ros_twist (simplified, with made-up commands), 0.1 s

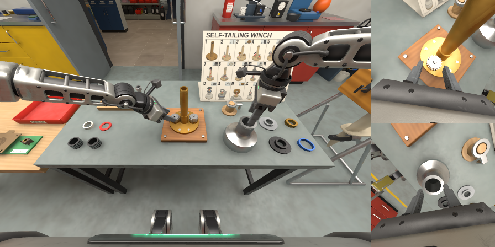R 418 -233 156, 0 0 -100, 94 -34 0, 49. L 490 69 79, 34 -55 -76, -85 -53 0, 49. Base. Head 0 50. Camera 117 0 469, 64 0 -77, 0 -100 0

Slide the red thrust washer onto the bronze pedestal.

right_twist: {linear: {x: 0.000, y: 0.000, z: 0.000}, angular: {x: 0.00, y: 0.00, z: 0.00}}
right_gripper: {position: 0.049}
left_twist: {linear: {x: -0.030, y: 0.202, z: 0.016}, angular: {x: -0.08, y: -0.09, z: 0.10}}
left_gripper: {position: 0.049}
cmd_vel: {linear: {x: 0.000, y: 0.000}, angular: {z: 0.00}}
head: {pan: 0.00, tilt: 0.00}
